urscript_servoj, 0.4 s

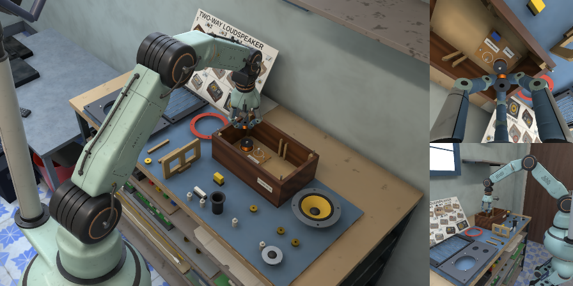R joints -8 36 80 -3 54 -92, 582 81 153, 6 -1 -100, -20 98 -2, 19, tips 0 -17 145, 16 9 146, -15 9 146. Torso joints 288. Base. Camera -233 -644 1115, 49 52 -70, 73 -68 0
servoj([-0.1457, 0.6329, 1.3931, -0.0466, 0.9341, -1.6071])
rq_move(221)
set_thumb([0.000, -0.017, 0.145])
set_index([0.016, 0.009, 0.146])
set_middle([-0.015, 0.009, 0.146])
set_torso([0.288])
set_base([0.000, 0.000, 0.0000])

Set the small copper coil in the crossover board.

servoj([-0.0713, 0.7433, 1.3209, -0.0463, 0.8794, -1.7305])
rq_move(248)
set_thumb([0.000, -0.003, 0.138])
set_index([-0.004, -0.003, 0.135])
set_middle([0.004, -0.001, 0.135])
set_base([0.000, 0.000, -0.0001])
